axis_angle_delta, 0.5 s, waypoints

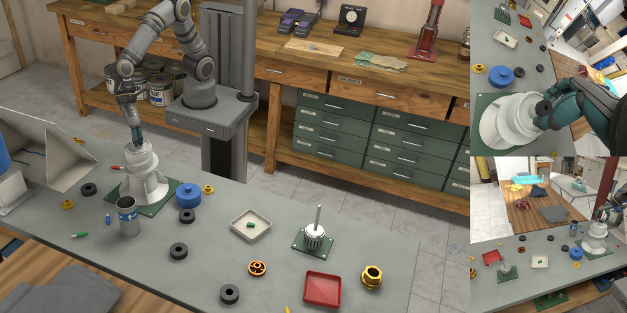R 502 25 229, -8 -7 -99, 73 68 -10, 38, tips 13 14 105, 20 65 105, 5 65 105. Base. Camera 1407 796 1014, -73 -34 -60, -44 90 2

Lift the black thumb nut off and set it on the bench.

position: 0.0 0.0 0.1; rotation: 0.00 -0.01 -1.00 62.5; gripper: 3.9; thumb: 0.0 -0.1 0.0; index: 0.0 0.0 0.0; middle: 0.0 0.0 0.0
base: 0.0 0.0 0.0
